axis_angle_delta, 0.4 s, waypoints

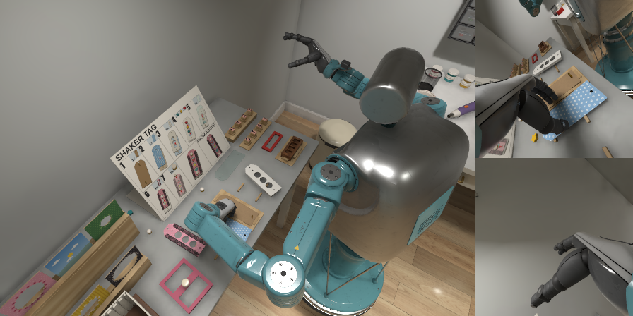R 502 58 422, 52 85 5, 80 -51 33, 96, tips 15 -12 123, 21 106 124, 4 106 125. L 278 478 37, 0 0 -100, -45 90 0, 49, tips 15 -15 125, 21 -79 126, 4 -79 126. Base. Camera -120 711 975, 50 -36 -79, -58 -82 0

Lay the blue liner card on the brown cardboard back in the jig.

left position: -0.1 0.1 -0.4; rotation: 0.82 0.33 -0.46 0.1; gripper: 5.4; thumb: 0.0 0.3 0.0; index: 0.0 -0.3 0.0; middle: 0.0 -0.2 0.0
base: 0.0 0.0 0.0
